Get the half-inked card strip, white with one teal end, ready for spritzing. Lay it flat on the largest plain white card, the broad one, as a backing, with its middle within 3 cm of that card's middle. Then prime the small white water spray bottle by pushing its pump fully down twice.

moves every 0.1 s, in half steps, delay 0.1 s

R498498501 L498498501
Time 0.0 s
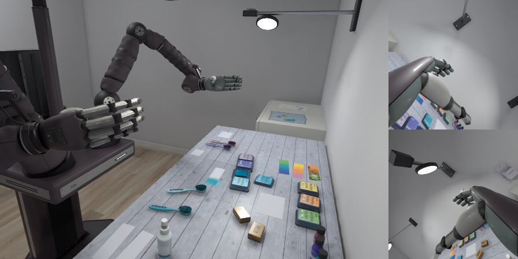C520 R462536378567488573570477432115t515476637i521609641m504609641r487610636l472611618e360493402 L537546537529489405405509470114t515524637i521391641m504391641r487390636l472389618e432497567

R498494501 L498494501
R498484501e500484500 L498482501e500484500
R498466499e501468498 L498466499e500468500
R498448499e500452500 L498448499e498452499
R498436499e497444505 L498436499e495444497
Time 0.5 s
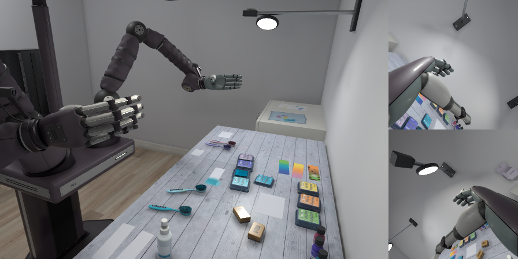C520 R463533379567488573570477432115t515476637i521609641m504609641r487610636l472611618e360489402 L537542537529489405405509470114t515524637i521391641m504391641r487390636l472389618e431493567

R498438501e498444506 L498436501e495444497
R496442501e499446504 L496440501e498446499
R496444501e499448502 L498444501e500448500
R498446499e500448500 L498446499e500448500
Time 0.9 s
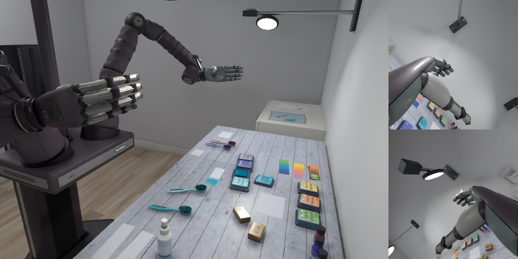C520 R462523379567488573570477432115t515476637i521609641m504609641r487610636l472611618e360480403 L537532537529489405405509470114t515524637i521391641m504391641r487390636l472389618e431483567

R498446499e500448500 L498446499e500448500
R498450501e501448498 L498448499e502448501
R498448501e501448498 L498448501e502448501
R498452501e501448496 L498452501e504450501
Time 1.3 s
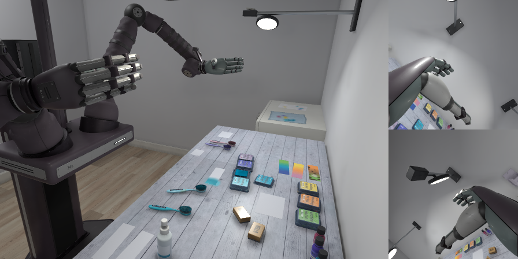C520 R462514378567488573570477432115t515476637i521609641m504609641r487610636l472611618e360471403 L537523537529489405405509470114t515524637i521391641m504391641r487390636l472389618e431475567

R498462501e504454491 L498462501e507456504
R498478499
hold
hold
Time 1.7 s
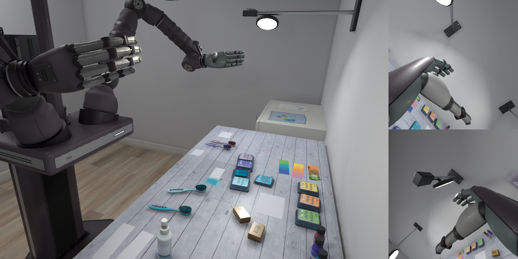C520 R462508378567488573570477432115t515476637i521609641m504609641r487610636l472611618e360465402 L537518537529489405405509470114t515524637i521391641m504391641r487390636l472389618e432469567

hold
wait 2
Rt501500500i500501500
Rt517513504i501510497m500505500r500501500
Rt555546499i502524490m500522498r499512498l499503498
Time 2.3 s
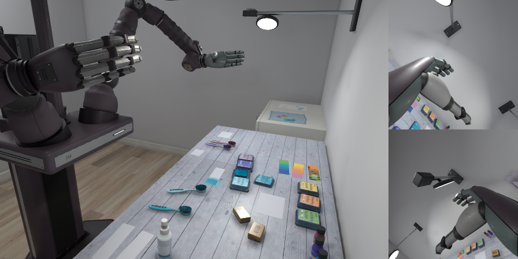C520 R463508378567488573570477432115t516476638i521610641m504610641r487610636l472611618e360465402 L537518537529489405405509470114t515524637i521391641m504391641r487390636l472389618e432469567

Rt570583478i504535481m500536494r497528493l495511493
Rt545606454i505536476m500549480r496537485l490520484
Rt494598447m500532483r496535479l489521481
Rt473561465i502511489m500517487r497520485l492514486
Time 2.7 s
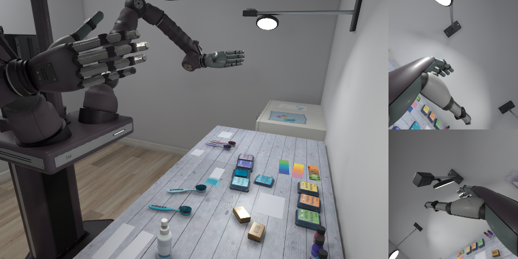C520 R463508378567488573570477432065t591575608i526651618m504658628r484644625l465625609e360465402 L537518537529489405405509470114t515524637i521391641m504391641r487390636l472389618e432469567

Rt479526485i501505495m500505495r498510491l496506493
Rt491504500i501497503m500489509r499500500
Rt494491511i502485514m501427525r502461524l500488509
Rt486483518i502467525m501374491r507395514l507439518
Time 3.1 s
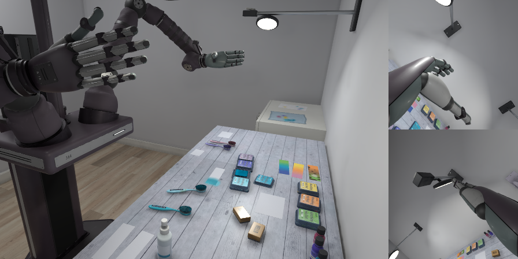C520 R463508378567488573570477432027t565615586i528656614m504658628r482657615l460630603e360465402 L537518537529489405405509470114t515524637i521391641m504391641r487390636l472389618e432469567

Rt475478517i500473519m502387437r509376460l516404485
Rt472486510i501483511m500442429r507419425l518418443
Rt480492502r503475440l511464440
Rt487491500i502498503m500500491l503496469
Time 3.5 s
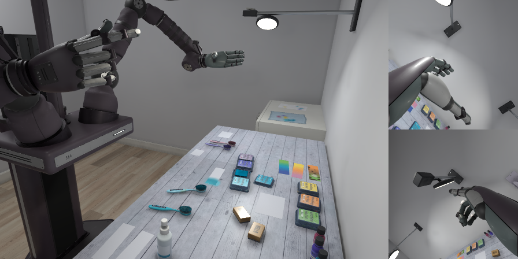C520 R463508378567488573570477432000t546598606i529626636m506530577r491528574l478528576e360465402 L537518537529489405405509470114t515524637i521391641m504391641r487390636l472389618e432469567

Rt490491499i501497503m500501493r500501493
Ri500493504m500502494l500501495
Rt499490498l500502496 Lr500503500
Rt499497499 Li501500500m501500500r500523498l499513506
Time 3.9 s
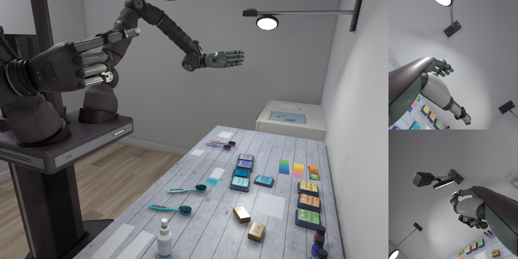C520 R463508378567488573570477432000t535590606i530620641m506531568r491529562l478529558e360465402 L537518537529489405405509470114t515524637i521391641m504391641r487390636l472389618e432469567

Rt499498498 Li502500500m502500500r502563479l500550505
Li502500500r503570450l503577477
Li502500500r503549443l506562444
Ri501502499 Lr502516462l505527445
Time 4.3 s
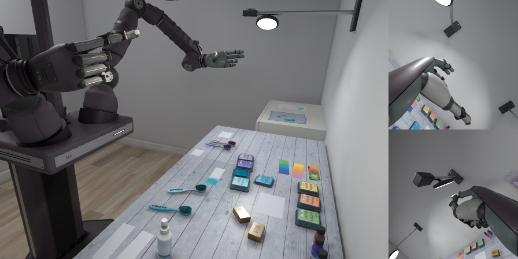C520 R463508378567488573570477432000t534587605i529617642m506532567r491529561l478531556e360465402 L537518537529489405405509470114t515525637i523391641m506391641r490462600l474458610e432469567

Rt500501499 Ll502500470
Ri501502499 Lr500500493l501498490
R499504504499500502500 L498502499499500502500t500494502i500507500m500507500r500499494l501499495
R507526514500496508500t500502499 L500518500497496510500t500489502i500512500m500512500
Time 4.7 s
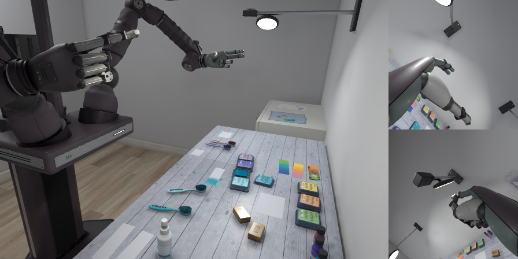C520 R463508378567488573570477432000t534587605i530616642m506532567r491529561l478531556e360465402 L537518537529489405405509470114t515525637i524391641m506391641r491469573l477469565e432469567

R518552525499492518500i500502499 L504538501497494520500i500512500m500512500
R531580539501486527500 L510560503494490531500t500487500i500512500m500512500
R539598548501484535500 L514576504494488540500t500488500i500512500m500512500
R541610554500482539500i501502499 L514584504493486544500t500487500i500512500m500512500
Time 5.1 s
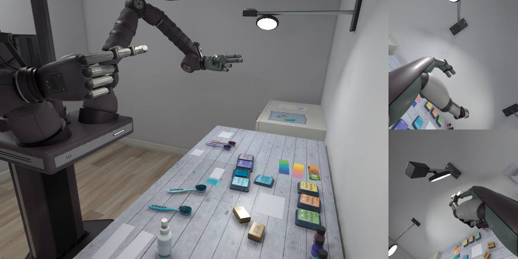C520 R466518383564495576575485436000t535588606i529616643m506532567r491529561l478531556e363467399 L538525537534491406406497466087t515509640i524407641m506407641r491468570l478468563e433470567

R539614556496482540500 L514588504493486544500t500488500i500512500m500512500
R532616558494482540500 L509588504493486544500t500488500i500512500m500512500
R527616561490482539500 L507590506493486544500t500489500i500512500m500512500
R523614562488482538500 L502590507493484544500t500492500i500512500m500512500
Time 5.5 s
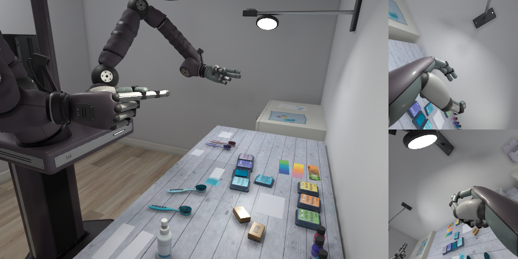C520 R472536392556508582582500443000t535588606i529615643m506532567r491529561l478531556e368469394 L541538538542495409412474460059t515495640i524421641m506421641r491468570l478468563e435471568

R519616561486482538500 L498590506493482544500t500495500i500511500m501511500
R515616562482482537500 L494590507495482544500t500496500i500506500m501505500
R511618561480482536500 L490590508495480542500t500495500i500503500m500503500
R509618560477480533500 L487592511495480542500t500504500
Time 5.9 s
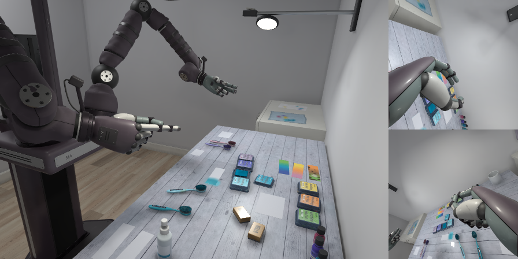C520 R475560404542527587587517453000t535588606i529615643m506532567r491529561l478531556e378474389 L542556539552505415428449454036t515486640i524435641m507434641r491468570l478468563e438472568

R507618560473478532500 L482592512495478542500t500495499i499505498m500506498r500500499l500500499
R505616559470478529500 L479590511497478543500t500496500i500501500m500501500r500501500l499500500
R506614557466478526500 L474590512497478543500t500488499i499504499m500504499r500500499l500500499
R504612555463478521500 L468588512498476541500t500498500i500497501m500498501r500500501l500500501
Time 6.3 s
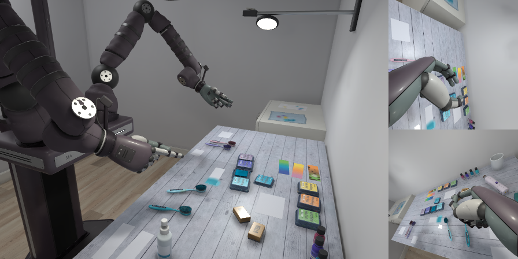C520 R476581414524546585588527461000t535588606i529615643m506532567r491529561l478531556e388479387 L540573541560516421449432447029t515482639i524438640m506437640r491468570l478469562e441474568

R507608552462476519500 L465586514498476539500
R511604551459476514500 L460586512498474539500
R516596548458476510500 L456584511500474539500
R522588549458476503500 L451580514500472539500m500499500
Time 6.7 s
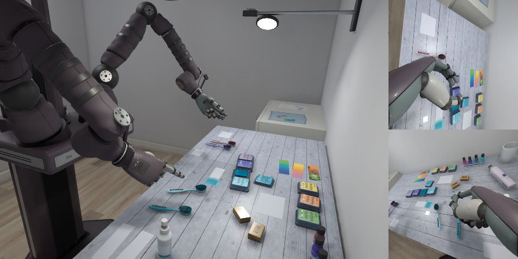C520 R477601422507566575590528467000t535588606i529615643m506532567r491529561l478531556e402484388 L534589544565529430474422443029t515480639i523435641m506436640r491468570l478469563e445476568

R525574548461476498500 L451574514500472537500
R527556546464480495500 L453562512502474532500
R527538540471482492500 L458548510502478525500e507512514
R527526538474484489500 L459540508503480521500e495518536
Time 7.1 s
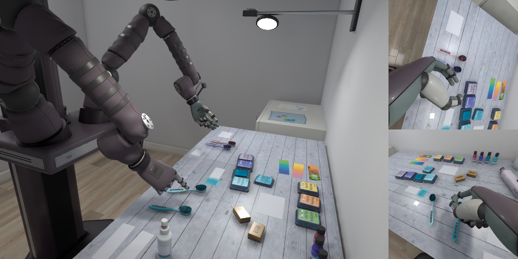C520 R481614429498581559594521474000t535588606i529615643m506532567r491529561l478531556e411489389 L527602547568543441500419441030t515480639i523435641m506435640r491468570l478469563e447478568

R533524546475482485500 L452536510502476525500e486516544
R540524558472480480500 L444532510503472528500e486510529
R551522573472478474500 L435526510504468530500e489498510
R554518585473476470500 L430520508504466530500e491490494
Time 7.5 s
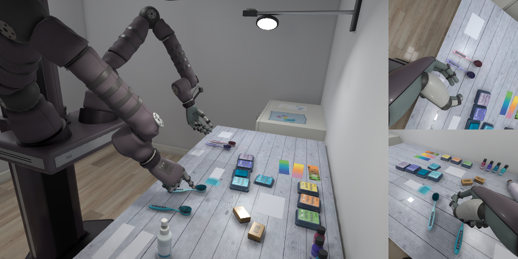C520 R487619437500589545598509483000t535588606i529615643m506532567r491529561l478531556e416498385 L519609550569554452521422442030t515480639i523435641m506435640r491468570l478469563e445479574

R558516594478476465500 L426524507505462528500e502490486
R557514604483478462500 L422532506504462526500
R553516613488478460500 L423540502505460522500
R548514622492478459500 L424546498503458519500
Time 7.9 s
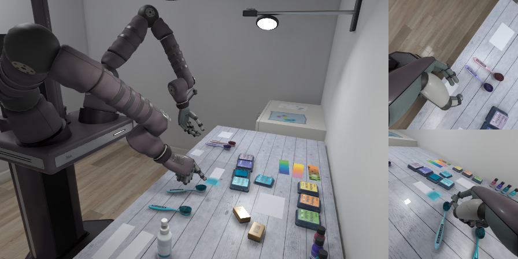C520 R498623452511593534599489497000t535588606i529615643m506532567r491529561l478531556e424515381 L506614552567566468545428447030t515481639i523435641m506435640r491468570l478469563e446478571

R542522621494480461500 L426548491502456517500
R536534613494482467500e556612529 L427550487499454512500
R528554590491486479500 L431554480496454509500
R521570568488490491500 L436558475495454505500
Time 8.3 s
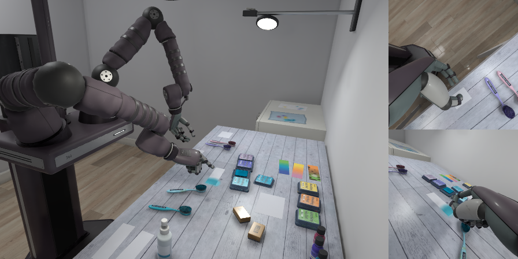C520 R506627472527591532595469509000t535588606i529615643m506532567r491529561l478531556e433533386 L494623552567573485564433461030t515481639i523435641m506435640r491468570l478469563e453482568

R512558542 L454546478495464503500
R505536520
L489506493498492499500
hold
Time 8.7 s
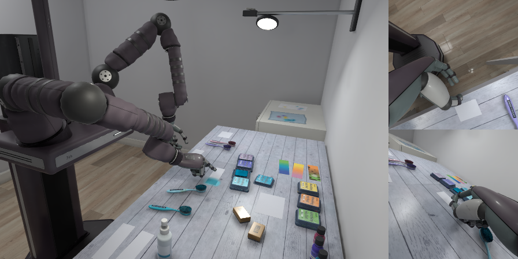C520 R508636479528592529594468514000t535588606i529615643m506532567r491529561l478531556e438539391 L488630549568574496571434475030t515481639i523435641m506435640r491468570l478469563e459487567

hold
hold
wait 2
R496496499 L496498499
hold
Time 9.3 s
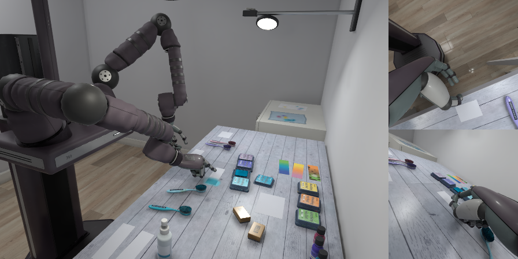C520 R508636479528592529594467514000t535588606i529615643m506532567r491529561l478531556e438539391 L487630549568573496571434476030t515481639i523435641m506435640r491468570l478469563e459487567

hold
hold
R499512498 L483504487496486499500
R499528496 L470508473490470497500
R499540496 L460508463485460496500
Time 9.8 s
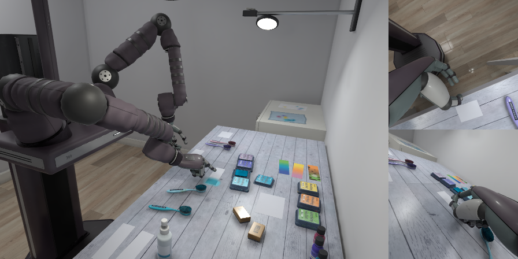C520 R508637479528592529593467514000t535588606i529615643m506532567r491529561l478531556e438540391 L486630548568573498571433479030t515481639i523435641m506435640r491468570l478469563e460488566

R499540498 L459506460483458493500
R491528502500496500500 L454510463485462494500
R479518509498488499500i500500499 L450518468487468494500
R461512521498476501500i499498500e495502495 L462516480490478497500
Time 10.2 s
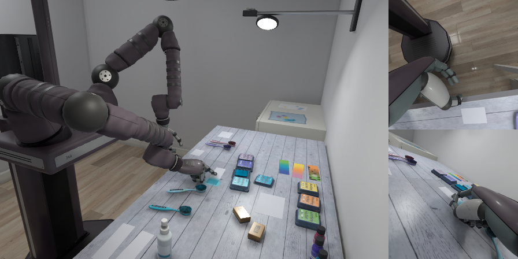C520 R508642478529591529593466515000t534588605i531621640m506532567r491529561l478531556e438545391 L479632542570571507571430502030t515481639i523435641m506435640r491468570l478469563e463492567

R445510535499462504500i500496500e498494493
R432508544498454506500i500495500e499486498
R428506545498450506500t500500501i500494500
R426504545497450503500i500494500
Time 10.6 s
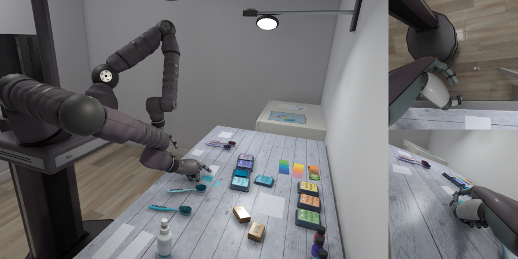C520 R500643484523591534588466533000t534589604i530625637m506532567r491529561l478531556e437544389 L476634540570571510570430510030t515481639i523435641m506435640r491468570l478469563e465494569

R428504545497450503500i499491502
R428504545499450504500i499488503
R429502548499448504500i499490504
R431504544499450504500i500490504
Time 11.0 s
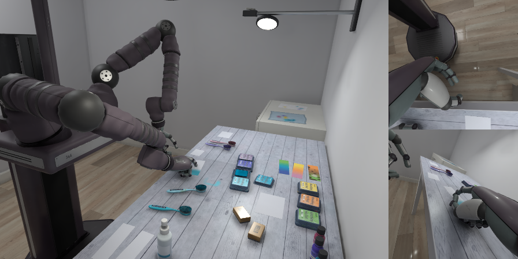C520 R488643492512591539575466556000t535589605i530622636m506532567r491529561l478531556e437542390 L476634540570571510570430510030t515481639i523435641m506435640r491468570l478469563e465494569

R438504539497456503500i499491505
R456504526497470503500i499490505
R474504514
Ri499487505
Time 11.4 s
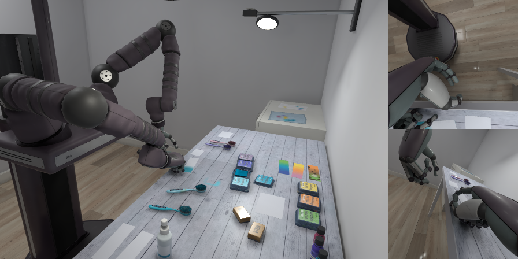C520 R479643498503591541561466571000t535589605i530622637m506532567r491529561l478531556e438541392 L476634540570571510570430509030t515481639i523435641m506435640r491468570l478469563e465494569

hold
Ri500487505
Ri500486505
R491496502496502501500i500489504
R486480505496510501500i500488505
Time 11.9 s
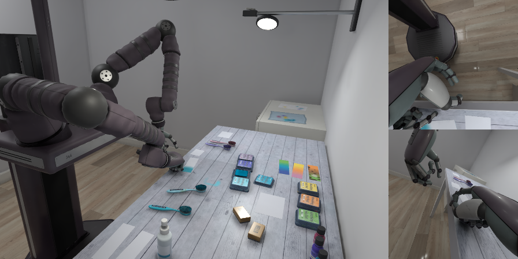C520 R479642498503591541561466572000t535589605i530621638m506532567r491529561l478531556e438541391 L476634540570571510570430509030t515481639i523435641m506435640r491468570l478469563e465494569

R486470507496522501500i500488505
R490468506498534501500i499490504
R494474507498542501500i499497501
R498482506499546502500i500506498e505512505
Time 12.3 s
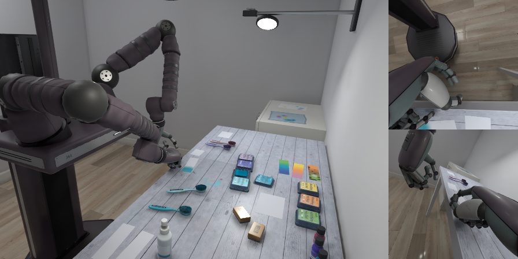C520 R478638499509592539572467561000t535589605i529608644m506532567r491529561l478531556e439537393 L476634541570571510570430509030t515481639i523435641m506435640r491468570l478469563e465494569

R500490506498546499500i500509497
R502496507500546500500
R502500507500546500500
R506500510500546500500
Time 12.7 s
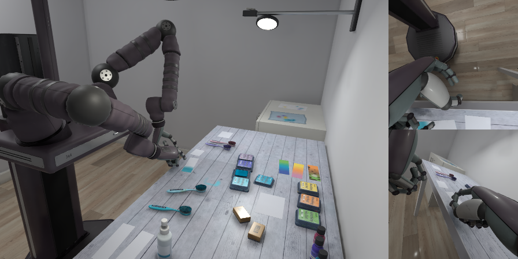C520 R479637500519592535586468539000t535589605i529617641m506532567r491529561l478531556e440542394 L476634540570571510570430509030t515481639i523435641m506435640r491468570l478469563e465494569

R508502510498546499500
R510504511499546498500e518560540
R508504508499538498500
R503504505501524498500
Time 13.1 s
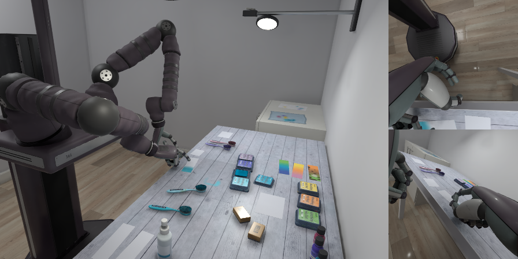C520 R481638502527592529593468515000t535589605i529617641m506532567r491529561l478531556e443551400 L476634541570571510570430510030t515481639i523435641m506435640r491468570l478469563e465494569

hold
hold
hold
R499510498
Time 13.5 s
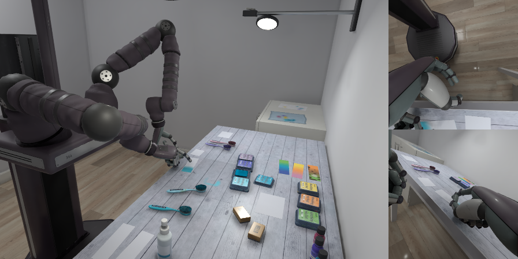C520 R482638502529592528594467511000t535589605i529617641m506532567r491529561l478531556e444553401 L476634540570571510570430509030t515481639i523435641m506435640r491468570l478469563e464494569

R501520496
R503530495499500502500
R503530495
R499522496499496502500
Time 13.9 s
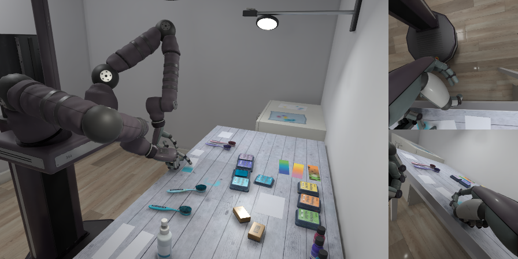C520 R482642502529592528594467511000t535589605i530620640m506532567r491529561l478531556e444555402 L476634540570571510570430509030t515481639i523435641m506435640r491468570l478469563e464494569

R493514494499490502500
R487508493499480502500
R481506493499470502500e489474472
R477504492499464504500i499490504e486468467
